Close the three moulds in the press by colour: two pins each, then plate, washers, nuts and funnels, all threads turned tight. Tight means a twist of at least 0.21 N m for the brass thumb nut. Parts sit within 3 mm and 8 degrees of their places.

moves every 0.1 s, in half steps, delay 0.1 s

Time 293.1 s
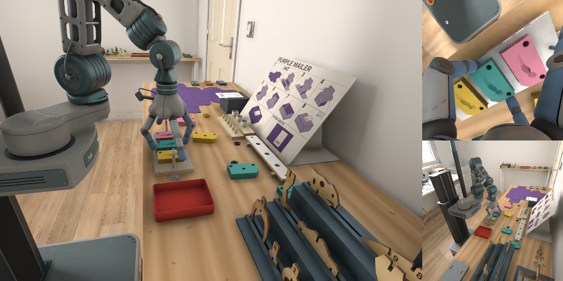C527 R471590415500600500591500542083t500450657i627500635m500552658r374500636e418476424

R500468500t500494500i498500502m500505499r502500502
R500472500
R500484500t500499500i498500502m500500499
hold
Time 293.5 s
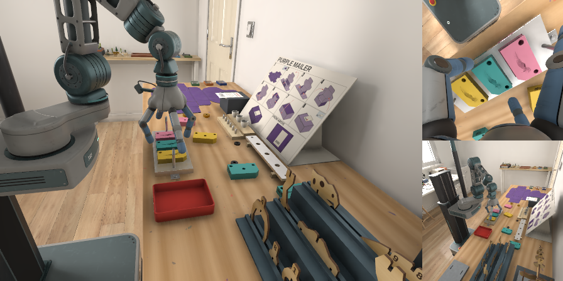C527 R471583415500600500591500542095t500443657i626500636m500557657r375500637e414475425

hold
R508486509500496500500t500506500i499500501m500494500
R516474521500492500500t500512500m500488500
R531474543500488500500t500512500m500488500
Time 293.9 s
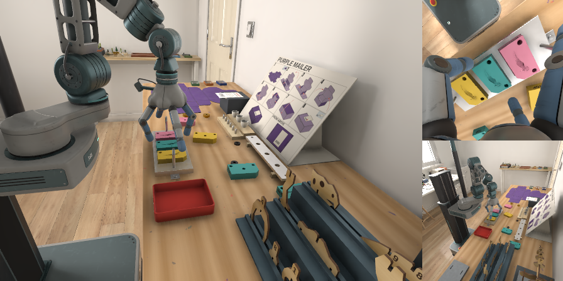C527 R471582415500600500590500543093t500444657i625500638m500556657r375500638e413475425

R543482563500486500500t500512500m500488500
R551490576500482500500t500512500m500488500e536508517
R554494581500480500500t500511500m500489500
R555498583502478500500t500511500m500489500
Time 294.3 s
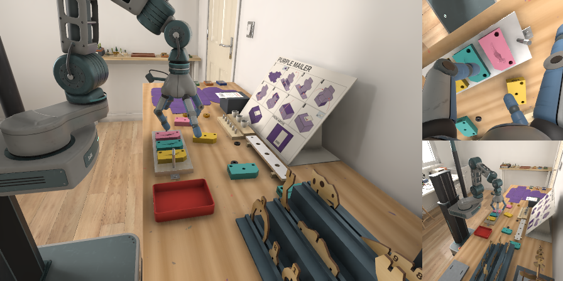C527 R479578427500600500585501552064t500459657i624500638m500542657r375500638e417476427

R558498580502476500500t500511500m500489500
R558498580502476498500t500511500m500489500
R557498583502476498500t500512500m500489500
R557498583502476498500t500511500m500488500
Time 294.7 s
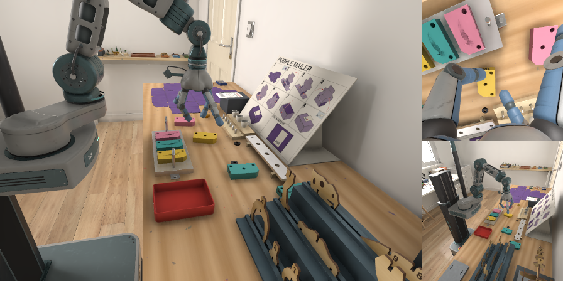C527 R491577445499600500575501566038t500473657i624500638m500529657r375500638e428479432

R556500581500474500500t500505500m500490500
R556498581500476500500t500504500m500495500
R556500581502478498500t500501500
R556500581502478498500t500506497i499500501m500493496r503500503
